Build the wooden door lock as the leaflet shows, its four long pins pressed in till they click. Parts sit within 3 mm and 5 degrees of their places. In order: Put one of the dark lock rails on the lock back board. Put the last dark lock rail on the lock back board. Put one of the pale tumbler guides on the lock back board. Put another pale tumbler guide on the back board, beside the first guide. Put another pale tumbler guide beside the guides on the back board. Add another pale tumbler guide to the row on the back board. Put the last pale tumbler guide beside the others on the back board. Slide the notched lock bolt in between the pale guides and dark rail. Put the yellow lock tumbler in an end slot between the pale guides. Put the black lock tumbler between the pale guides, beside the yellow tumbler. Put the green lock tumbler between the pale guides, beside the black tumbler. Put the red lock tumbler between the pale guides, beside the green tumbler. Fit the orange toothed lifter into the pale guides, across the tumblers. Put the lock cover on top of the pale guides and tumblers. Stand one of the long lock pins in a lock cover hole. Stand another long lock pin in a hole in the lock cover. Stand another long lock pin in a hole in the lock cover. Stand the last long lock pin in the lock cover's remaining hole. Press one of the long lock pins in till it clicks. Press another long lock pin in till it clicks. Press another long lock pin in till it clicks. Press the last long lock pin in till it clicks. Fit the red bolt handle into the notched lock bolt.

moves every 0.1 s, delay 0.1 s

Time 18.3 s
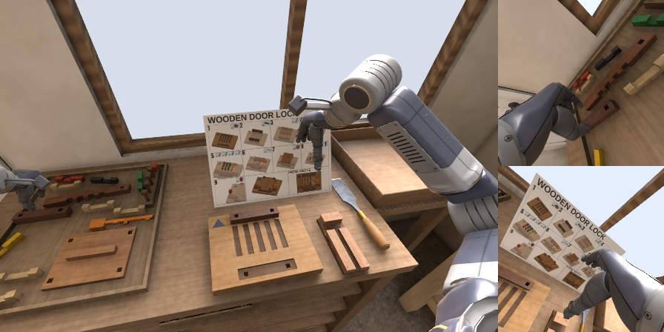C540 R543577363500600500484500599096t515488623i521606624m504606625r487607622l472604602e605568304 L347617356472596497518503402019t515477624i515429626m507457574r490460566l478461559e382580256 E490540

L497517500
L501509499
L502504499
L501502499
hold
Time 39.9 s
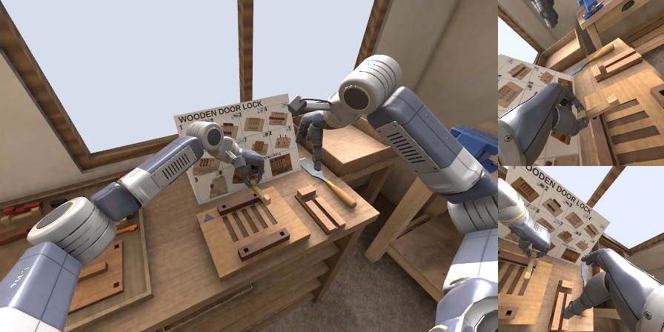C540 R542577363500600500483500599096t515488623i521606624m504606625r487607622l472604602e605568305 L508614372508600496418504442003t515465624i516439625m506455563r490458556l478459551e431576304 E490540

B493525465
B496513481
hold
hold
hold
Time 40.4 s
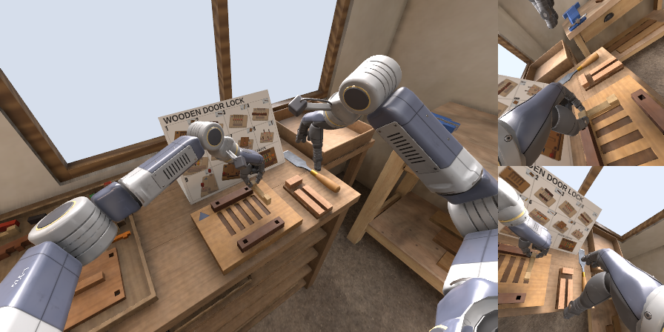C540 R543577363500600500484500599096t515488623i521606624m504606625r487607622l472604602e606568305 L508614372508600497418505442003t515465624i516439625m506455563r490458556l478459551e431576304 E490540

hold
Lt502493498m500499500r500499499
hold
hold
hold
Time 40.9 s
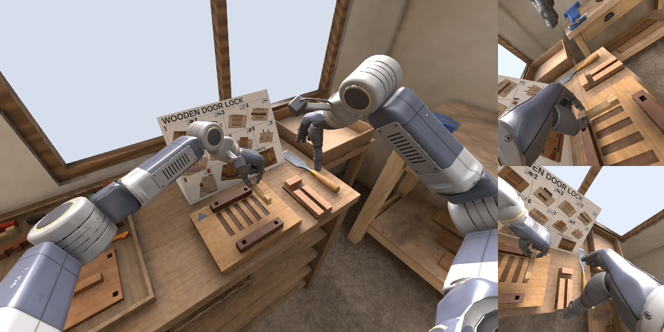C540 R542577362500600500484500599096t515488623i521606624m504606625r487607622l472604602e605568304 L508614372508600496418504442003t516465624i516440625m506455563r490457556l478459551e430576303 E490540

hold
hold
E509501
E533505
E564511
